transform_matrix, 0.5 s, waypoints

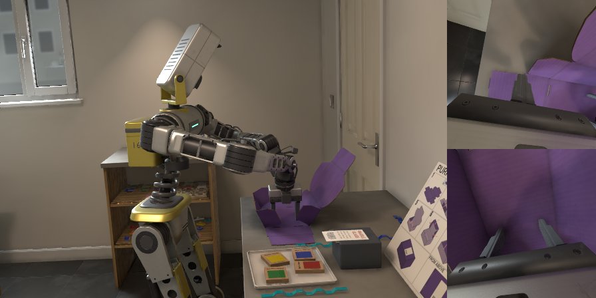R 419 10 16, -4 20 -98, 98 22 0, 70. L 418 270 48, 43 -7 -90, 19 -97 17, 0. Base. Camera 614 -1615 565, -24 96 -18, 97 23 -6
right matrix: -0.217 0.975 -0.044 0.419 0.954 0.222 0.202 0.010 0.207 0.002 -0.978 0.016; gripper: 0.070
left matrix: 0.881 0.195 0.431 0.418 0.247 -0.966 -0.069 0.270 0.403 0.168 -0.900 0.048; gripper: 0.000
base: 0.000 0.000 0.000

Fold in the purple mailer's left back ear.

right matrix: -0.217 0.975 -0.045 0.419 0.954 0.221 0.202 0.009 0.207 0.001 -0.978 0.002
left matrix: 0.878 0.198 0.435 0.494 0.251 -0.966 -0.066 0.259 0.407 0.167 -0.898 0.044
